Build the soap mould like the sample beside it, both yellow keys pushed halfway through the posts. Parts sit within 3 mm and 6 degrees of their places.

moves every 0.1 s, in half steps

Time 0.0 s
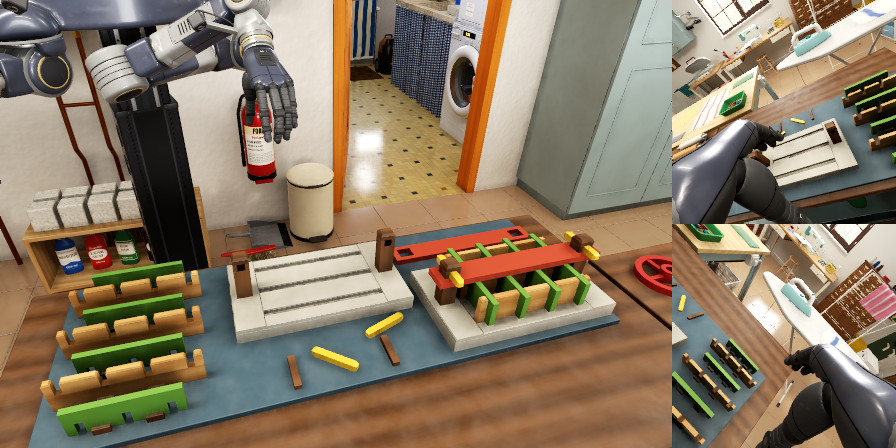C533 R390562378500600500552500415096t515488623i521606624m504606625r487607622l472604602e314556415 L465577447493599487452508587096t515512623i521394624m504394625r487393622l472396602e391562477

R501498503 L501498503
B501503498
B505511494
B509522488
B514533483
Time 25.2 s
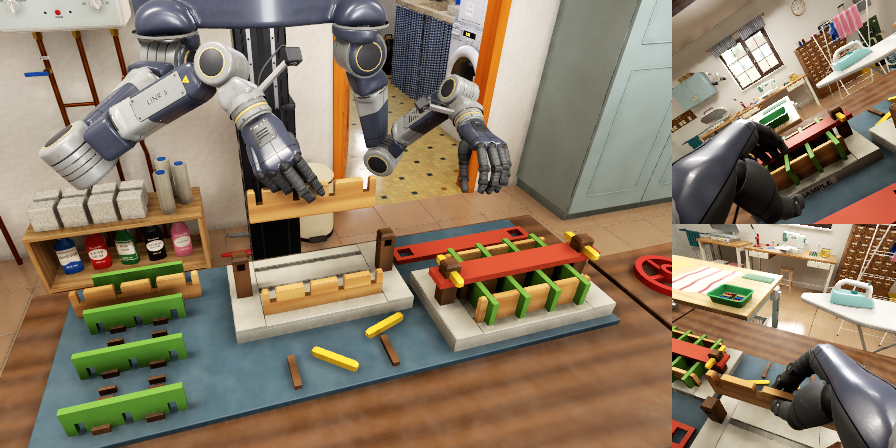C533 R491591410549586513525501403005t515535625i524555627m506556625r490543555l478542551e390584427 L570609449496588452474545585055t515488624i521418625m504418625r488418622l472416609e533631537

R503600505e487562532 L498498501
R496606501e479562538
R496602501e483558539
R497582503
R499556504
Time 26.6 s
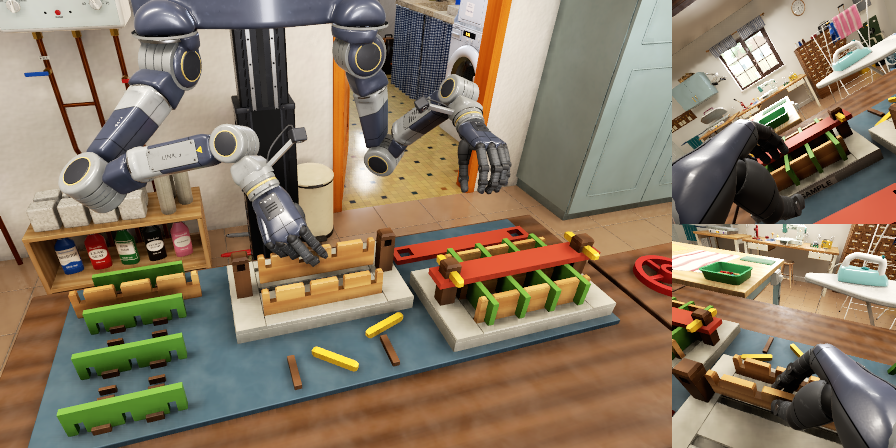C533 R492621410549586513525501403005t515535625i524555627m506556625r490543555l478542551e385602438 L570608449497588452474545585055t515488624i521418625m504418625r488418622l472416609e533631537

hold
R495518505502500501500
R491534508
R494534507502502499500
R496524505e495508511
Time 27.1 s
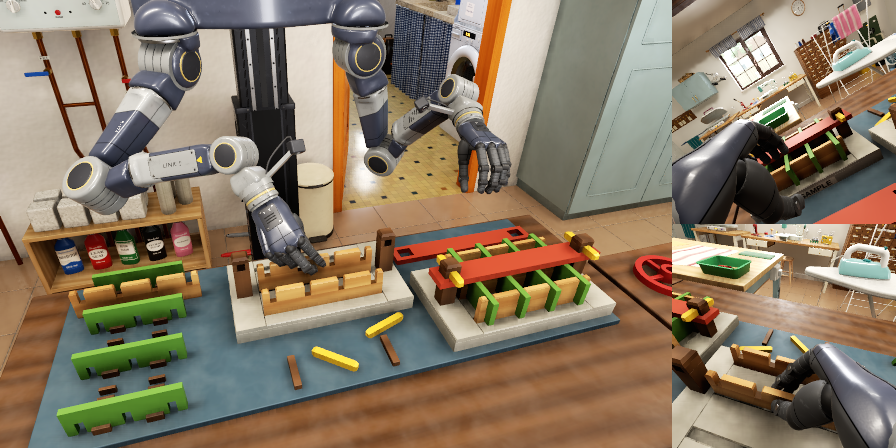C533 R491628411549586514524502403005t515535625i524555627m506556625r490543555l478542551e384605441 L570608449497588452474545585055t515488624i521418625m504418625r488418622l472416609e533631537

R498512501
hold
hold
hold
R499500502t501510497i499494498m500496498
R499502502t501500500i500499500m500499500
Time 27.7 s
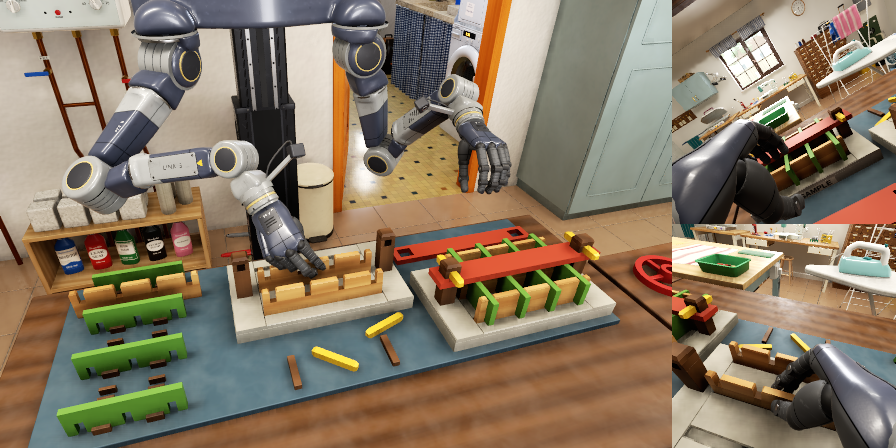C533 R491629411549586514524502403006t515535625i524555627m506556625r490543555l478542551e383606442 L570608449496588452474545585055t515488624i521418625m504418625r488418622l472416609e533631537

Rt500499500i500502500m500501500
Rt500498500i500503500m500503500
Rt500497500i500504500m500504500
Rt500493499i499510499m500508500r500499502l500499501
Rt500496499i499508499m500505500r501497504l501497503
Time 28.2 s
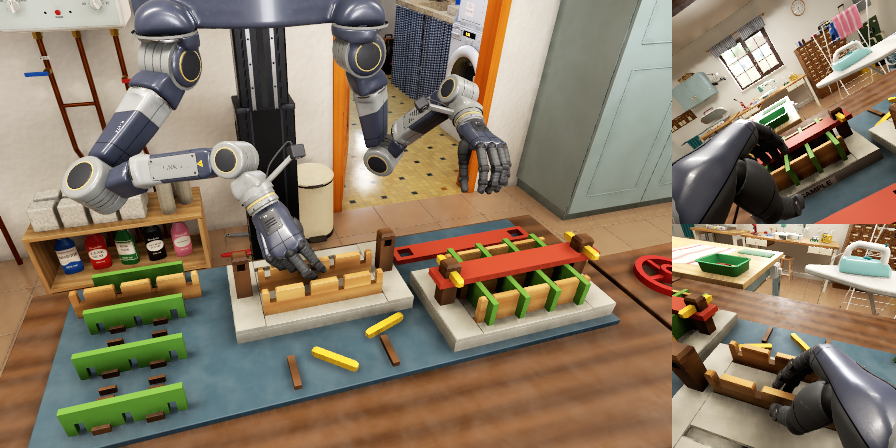C533 R491629411549586514524502403019t515529625i524562626m506563625r490543557l478541551e383606442 L570608449497588452474545585055t515488624i521418625m504418625r488418622l472416609e533631537

Ri500505499r500499504l500499504
R498496501m500502500r500498504l501499503
R498484501r500499506l501499505
R498466501
R489446501r500501503l500500504
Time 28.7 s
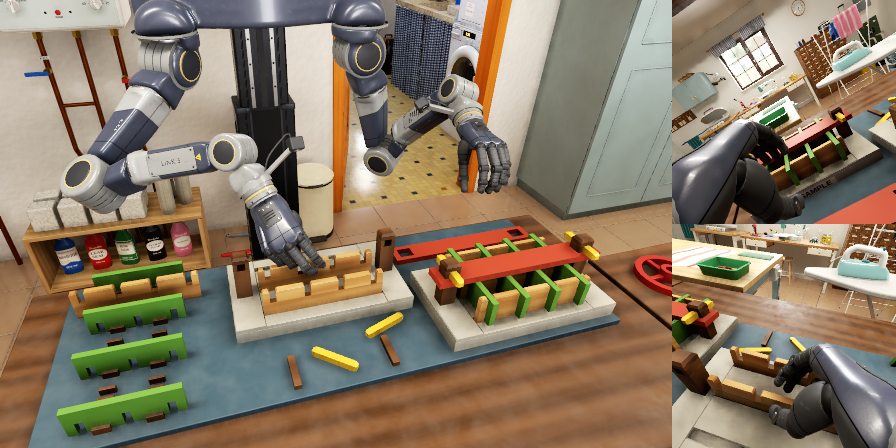C533 R490624411549586514524502403022t515528624i524565625m506566625r490540565l479539558e384604441 L570608449497588452474545585055t515488624i521418625m504418625r488418622l472416609e533631537

R473434499r500500502
R445434495498498499500e459468499
R421444494496498499500e434472521
R405460491496498501500e423484543
R397474489496498499500e422494561
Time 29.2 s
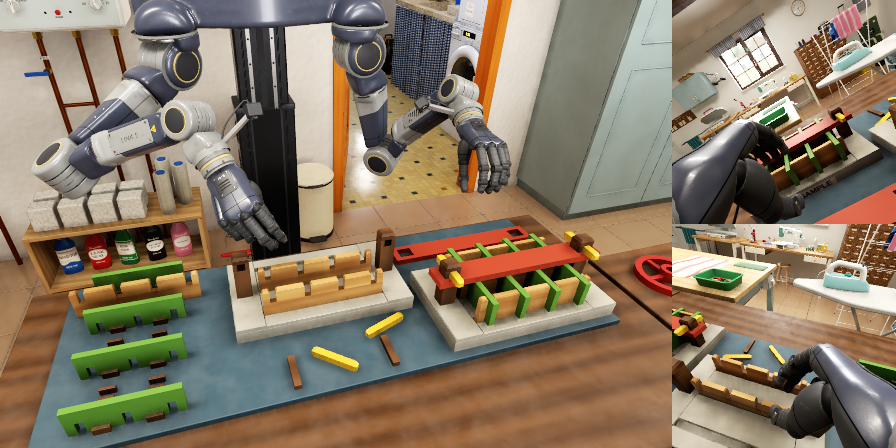C533 R471609409549586512525499403022t515528624i524565625m506566626r490540566l478539560e371598444 L570608449496588452474545585055t515488624i521418625m504418625r488418622l472416609e533631537

R395486489496498499500e425502574
R395494491496498501500e435504583
R395500491496498501500e444506588
R395504489496498499500e453508591
R393510488496498499500e466508588
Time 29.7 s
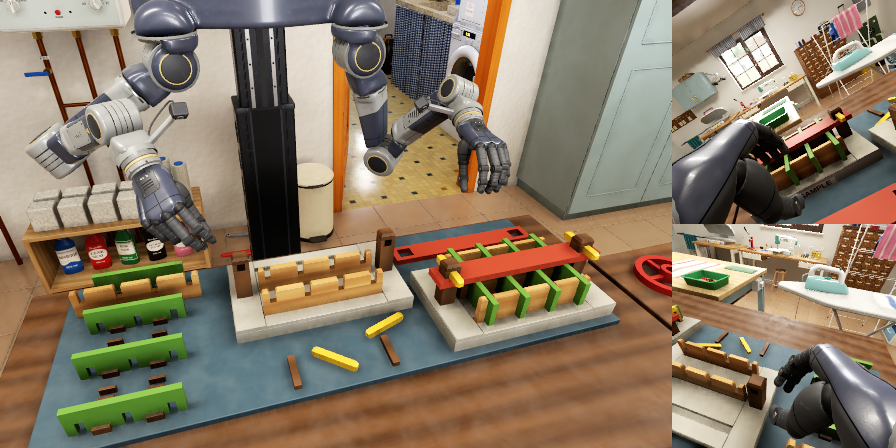C533 R442609405550586509526495404022t515528624i524565625m506566626r490540566l478539560e353599468 L570608449496588452474545585055t515488624i521418625m504418625r488418622l472416609e533631537

R395514489e476508583
R397520489496498501500e487512575
R401528490e495516567
R409542491496498501500e504520557
R425552493
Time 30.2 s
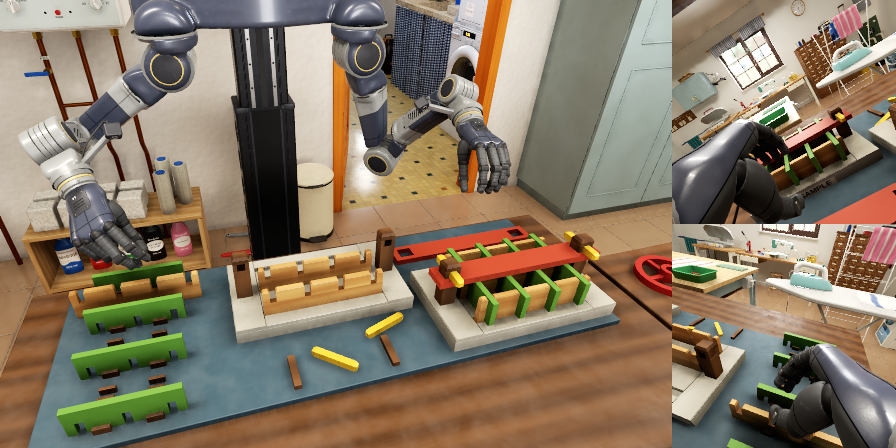C533 R415618402550586507527491404022t515528624i524565625m506566626r490540566l478539560e351603488 L570608449497588452474545585055t515488624i521418625m504418625r488418622l472416609e533631537

R453552497
R479544500
R494524500
hold
hold
hold
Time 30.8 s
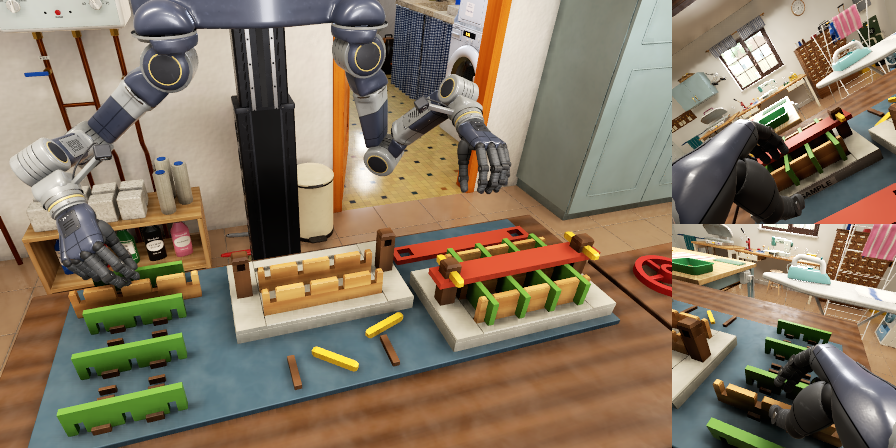C533 R410625401550586507528492404022t515528624i524565625m506566626r490540566l478539560e353608493 L570608449497588452474545585055t515488624i521418625m504418625r488418622l472416609e533631537

hold
R502514501506498502500
R502530499513498504500
R501536498512500503500
R500536500506500502500t500504500i500496500m500495500
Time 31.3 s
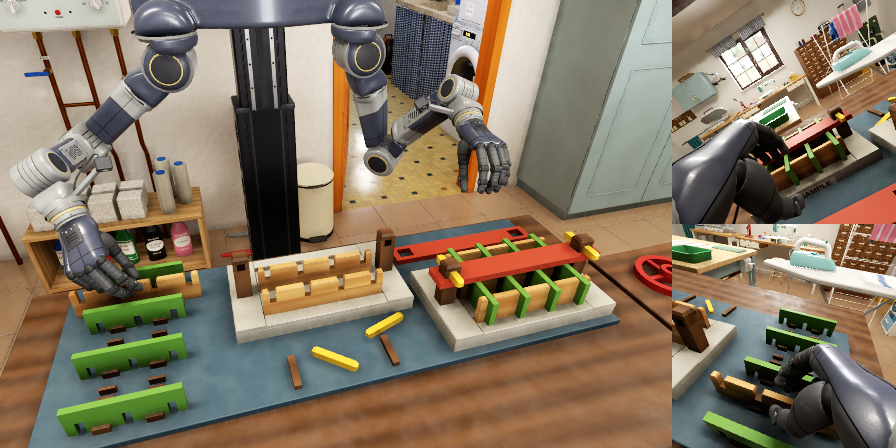C533 R410632401548587513529499404022t515528624i524565625m506566626r490540566l478539560e353607491 L570608449497588453474545585055t515488624i521418625m504418625r488418622l472416609e533631537

R501524502i500495500e502502501
R501510502t500504500i500495500m500494500
Rt500504500i500494500m500494500
Rt500504500i500494500m500494500
Rt500504500i500494500m500494500
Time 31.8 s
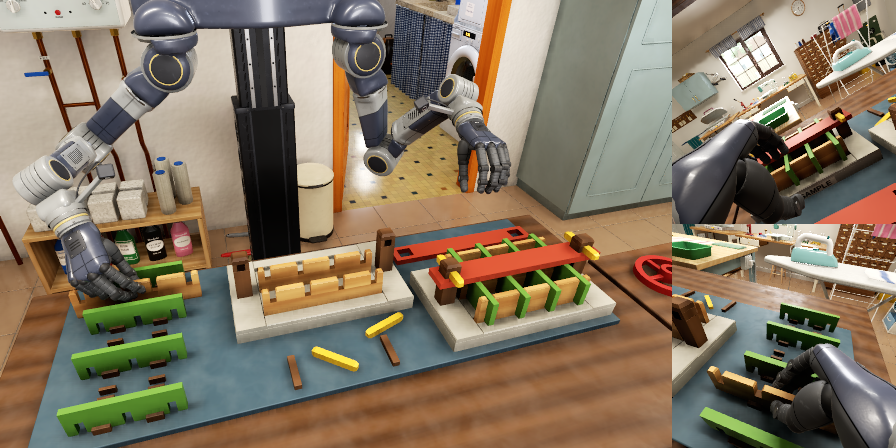C533 R411634401548587514529499404008t515534624i524557626m506557626r490540566l478539560e354608491 L570608449497588452474545585055t515488624i521418625m504418625r488418622l472416609e533631537

R499498502t500499500i500495500m500499499
Rt501507498i499497499m500497498r500500499l501500499
Rt501514495i498495497m500495496r500500497l501500497
Rt502519493i498493496m500493496
Rt502517494r500500497l501500497
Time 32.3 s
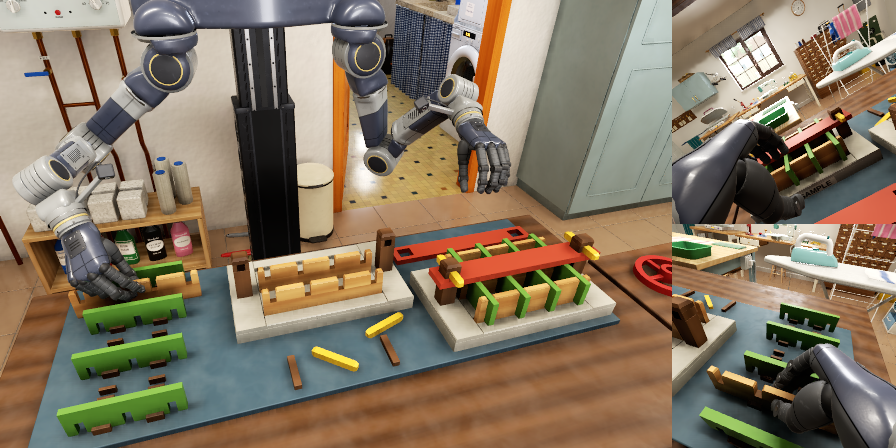C533 R410634401548587514529499404005t515535624i524555625m507556625r490540563l479539557e354608491 L570608449497588452474545585055t515488624i521418625m504418625r488418622l472416609e533631537

Ri498491497m499492497r500500497
Rr500500497l500500498
Rr500500497l500500498
R501498502
Rr500501497l500501498
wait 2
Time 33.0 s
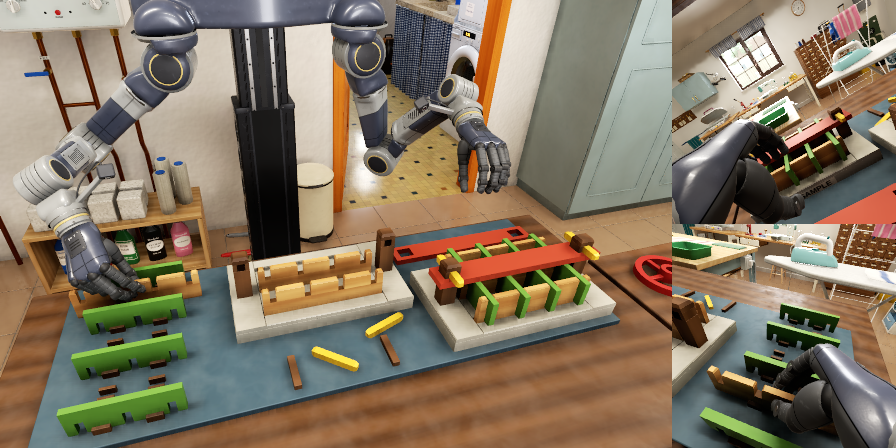C533 R411634401548587514529499404005t515535624i524555626m506555625r490541558l479540553e354608491 L570608449497588452474545585055t515488624i521418625m504418625r488418622l472416609e533631537

R501484502r499501499l500501498
R499468502
R499452502
R503442503r500501499
R519444507
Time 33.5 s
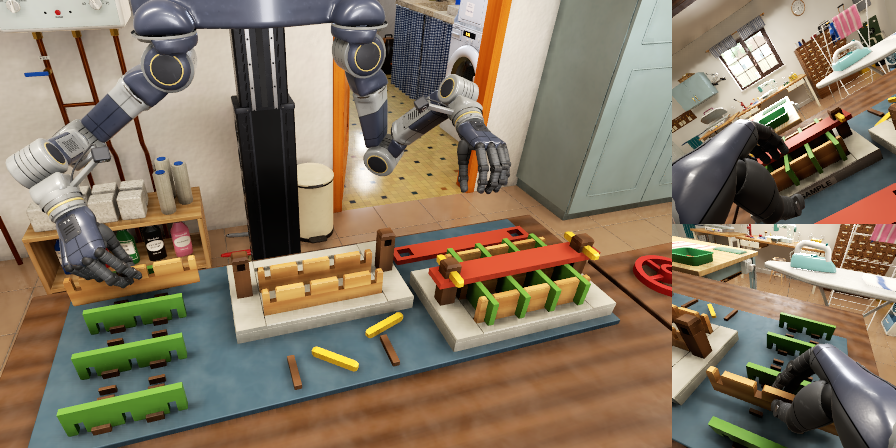C533 R411625401548587514529499404005t515535624i524555626m506555625r490542557l478541551e351604488 L570608449497588452474545585055t515488624i521418625m504418625r488418622l472416609e533631537

R542450514e487478480
R569464522500502500500e493484475
R591476530e502496470
R603486534502502499500e509504461
R603494534e518508453
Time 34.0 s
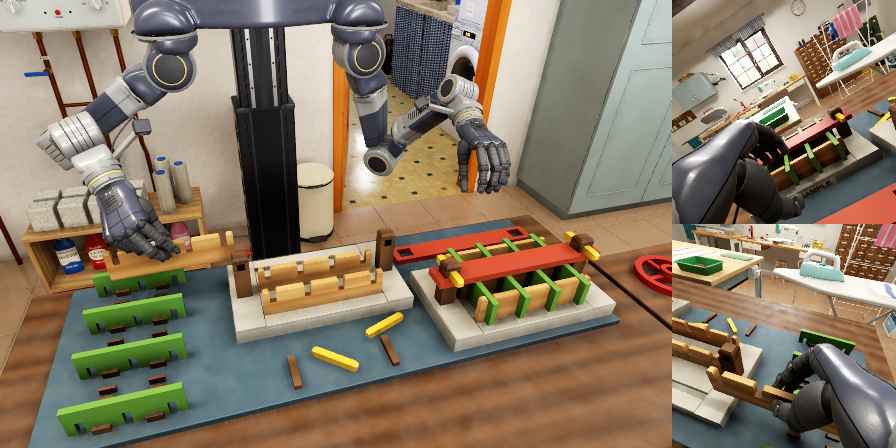C533 R431616407548587514528500404005t515535624i524555626m506555625r490542556l478541551e351601480 L570608449497588452474545585055t515488624i521418625m504418625r488418622l472416609e533631537

R603498534501502498500e526512445
R603498534e533512437
R603498534501502498500e542512427
R603498534e554512422
R603498534502502499500e565512419
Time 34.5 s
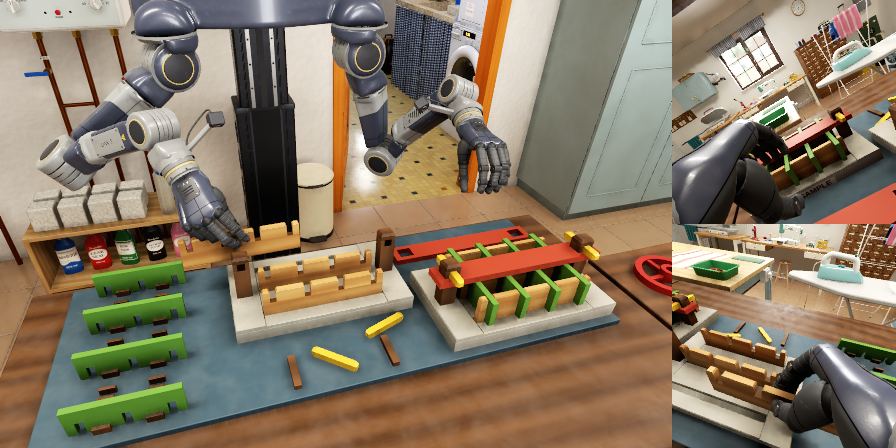C533 R460616416549586514526501404005t515535624i524555626m506555625r490542556l478541551e361605462 L570608449497588452474545585055t515488624i521418625m504418625r488418622l472416609e533631537

R603500534e576510422
R599506532500504500500e582510430
R591512530500504500500e583510443
R570520524e561514468
R543522517501500498500e537514488
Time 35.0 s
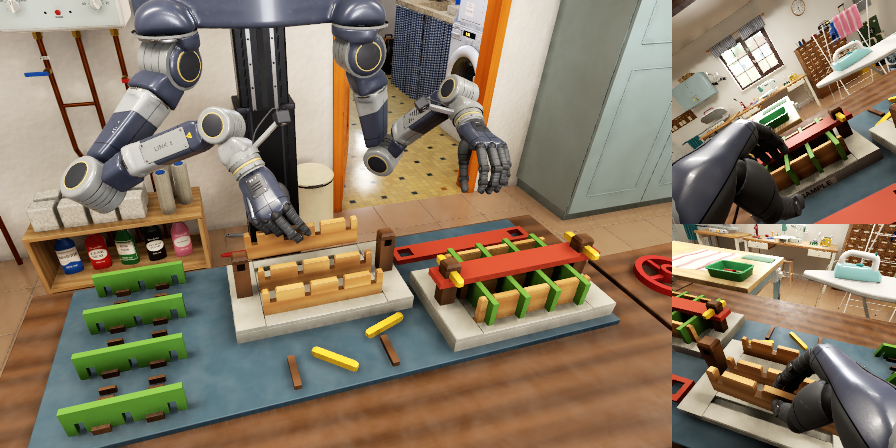C533 R485619424549586514524502403005t515535624i524555626m506555625r490542556l478541551e381608445 L570609449497588453474545585055t515488624i521418625m504418625r488418622l472416609e533631537

R518514509e515508498
hold
hold
hold
hold
hold
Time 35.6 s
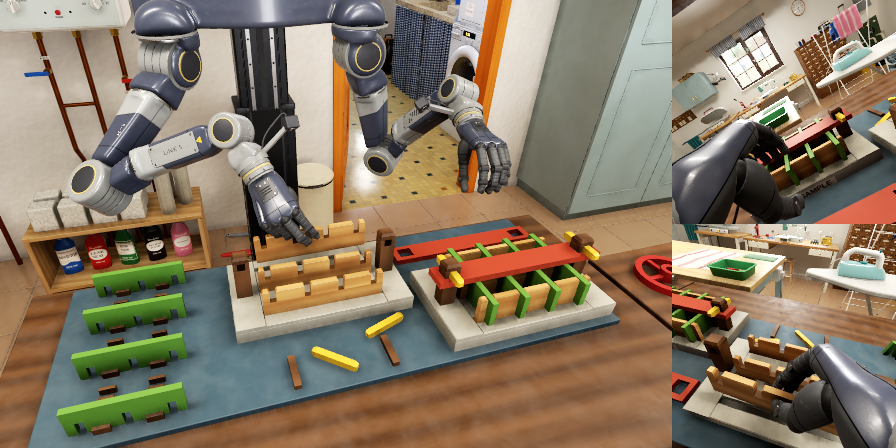C533 R488621425550586514524502403005t515535624i524555626m506555625r490542556l478541551e383609445 L570608449496588452474545585055t515488624i521418625m504418625r488418622l472416609e533631537

R498498501
hold
R498500501
hold
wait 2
R497510503496498501500
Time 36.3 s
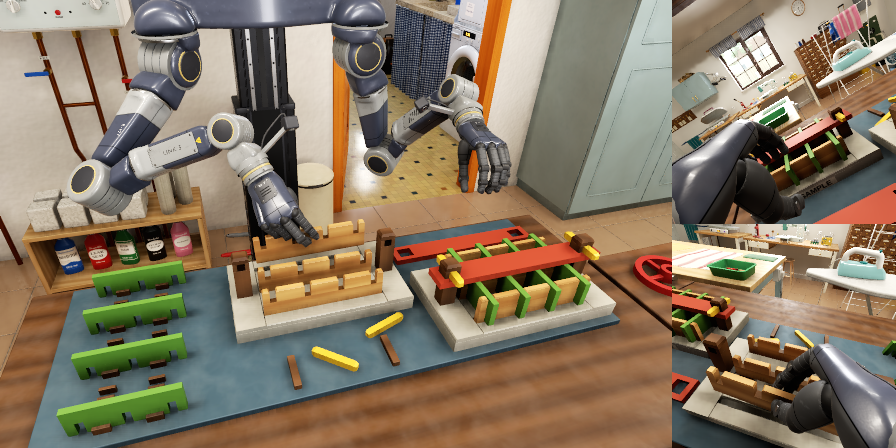C533 R488622425550586514524502403005t515535624i524555626m506555625r490542556l478541551e383609445 L570608449497588452474545585055t515488624i521418625m504418625r488418622l472416609e533631537

R494522507493496504500
R493526509493496504500
R496524505495498503500
R497518503498498501500
R498514501
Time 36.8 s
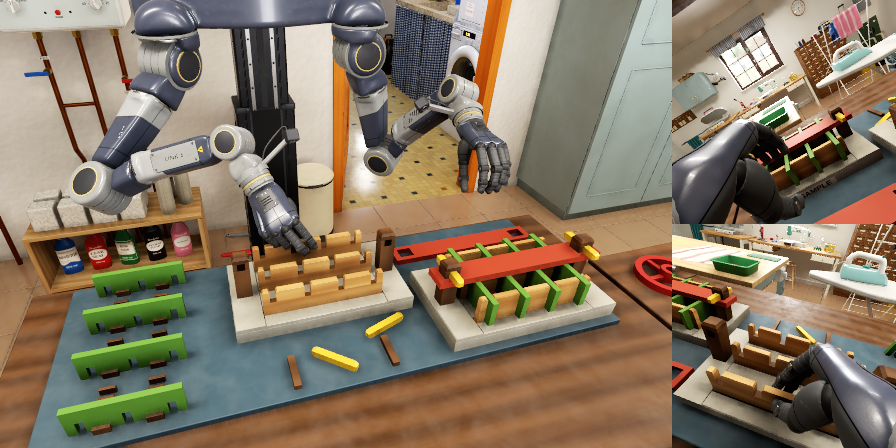C533 R487628426547587511527498404005t515535624i524555626m506555625r490542556l478541551e381611449 L570608449497588452474545585055t515488624i521418625m504418625r488418622l472416609e533631537

hold
hold
hold
R499500502t500508498i499496499m500496499
R499502502t499500500i500499500m500499500
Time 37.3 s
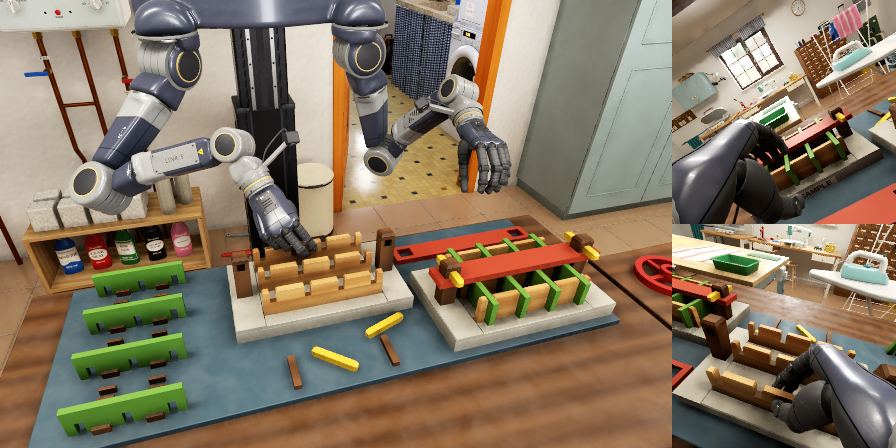C533 R487629426547587511527498404006t515535624i524556626m506556626r490542556l478541551e381612450 L570608449497588452474545585055t515488624i521418625m504418625r488418622l472416609e533631537

Rt500499500i500501500m500501500
R498502501t500498500i500503500m500503500
Rt500497500i500504500m500504500
Rt500494500i500508500m500507500r500499502l500499501
Rt500496500r500497503l501497503
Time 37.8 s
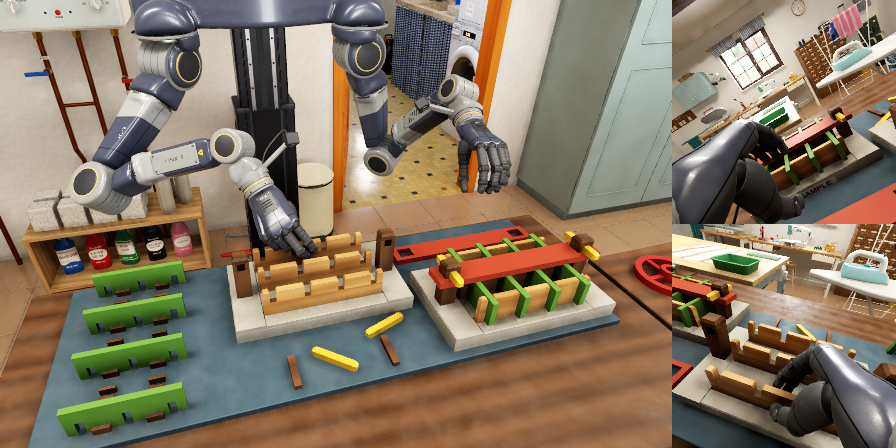C533 R487629425547587511527498404018t515529624i524562626m506562626r490541557l478541552e380612450 L570608449496588452474545585055t515488624i521418625m504418625r488418622l472416609e533631537

Rt500499500r500499506l501498505
Rt501500500m500502499r500500504
R499498502r500499503
R499494502m500501500r500500502l500500502
R499482502i500500499r500500502
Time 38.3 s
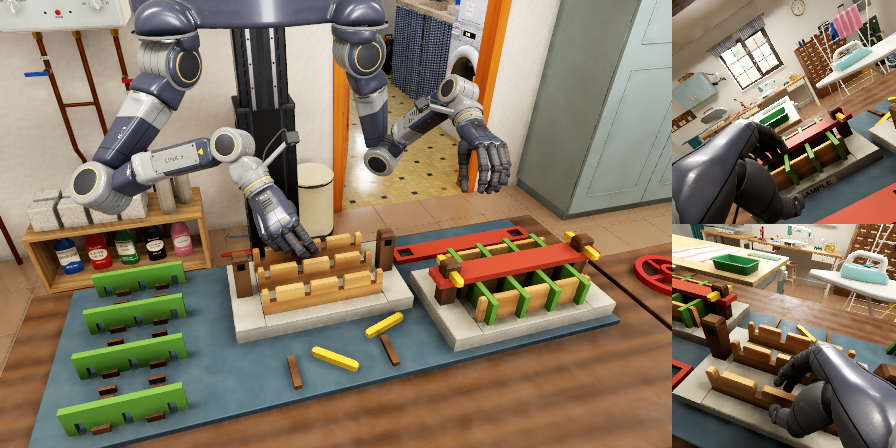C533 R487628426547587511527498404021t515529624i524565626m506565625r490540563l479539557e381612450 L570608449497588452474545585055t515488624i521418625m504418625r488418622l472416609e533631537

R493470502499500502500r500500502l500500502e502484480
R477462500497500510500r500500502e496472472
R455462496495500517500l501500502e487462471
R432472491492500527500r500501501e474456476
R414482488491500533500l500500501e465452484
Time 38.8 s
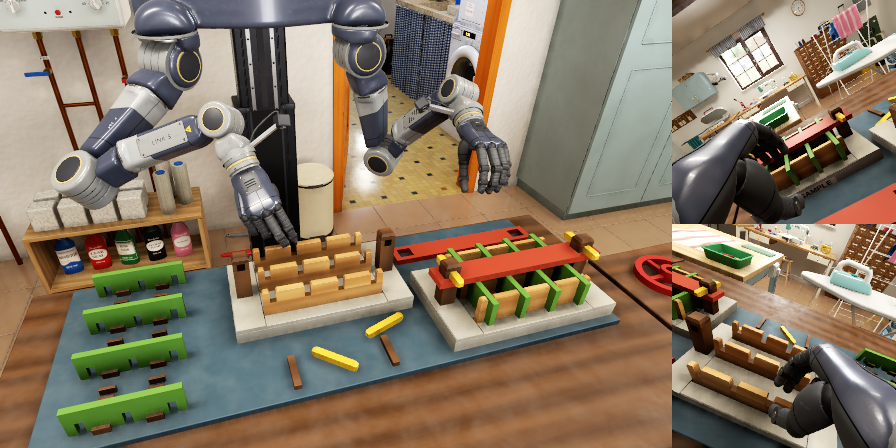C533 R474620424532594507527498404021t515529624i524565625m506565625r490540566l479539559e378604443 L570609449496588452474545585055t515488624i521418625m504418625r488418622l472416609e533631537

R410490489490500537500e462452489
R410496489491500537500e462454495
R410500489491500537500e460456501
R410504489490500537500e458458509
R410504489490500537500e459460513
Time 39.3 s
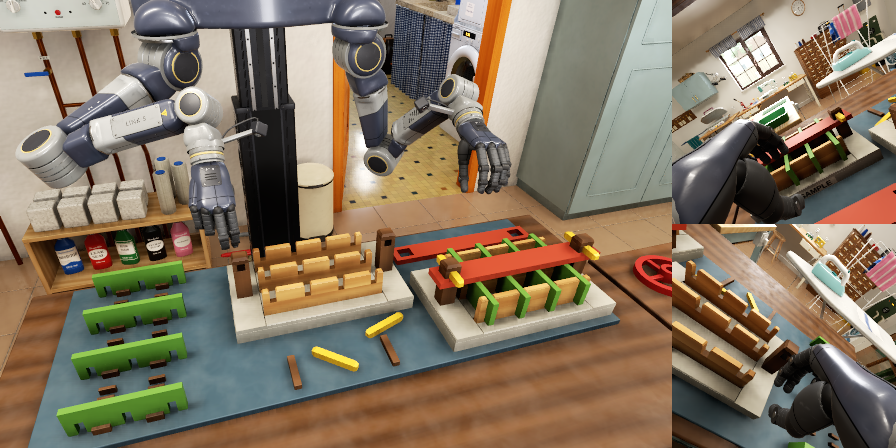C533 R448620420498600498528498404021t515529624i524565625m506565625r490541566l478539560e366591444 L570608449496588452474545585055t515488624i521418625m504418625r488418622l472416609e533631537

R410506489491500537500e460460516
R410508489491500539500e462458516
R412512489490500537500e462458523
R413516490490500535500e463462527
R422520490491500533500e468468524
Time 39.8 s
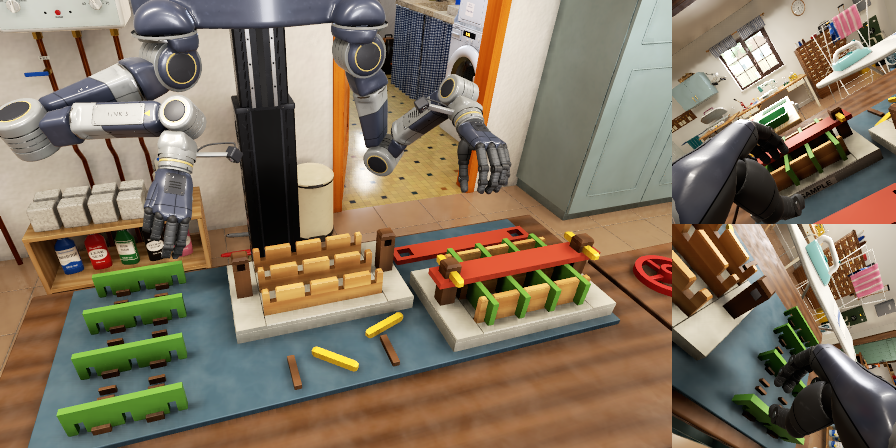C533 R422623416465593489528499404021t515529624i524565625m506565625r490541566l478539560e355580450 L570608449497588452474545585055t515488624i521418625m504418625r488418622l472416609e533631537

R440522491493500525500
R462522495496500515500
R484512499498500508500
hold
R501500502
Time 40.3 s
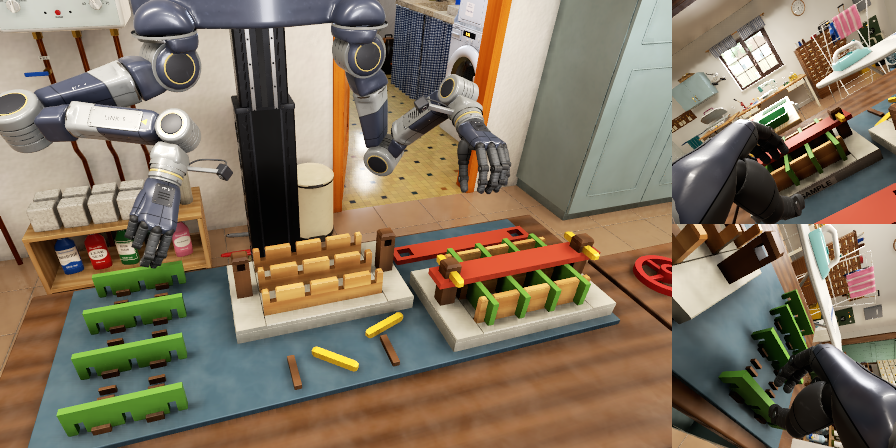C533 R415627414455588486529499404021t515529624i524565625m506565625r490541566l478539560e351577453 L570608449497588452474545585055t515488624i521418625m504418625r488418622l472416609e533631537

hold
R499504502
R499522502502500501500
R501536502
R501536502
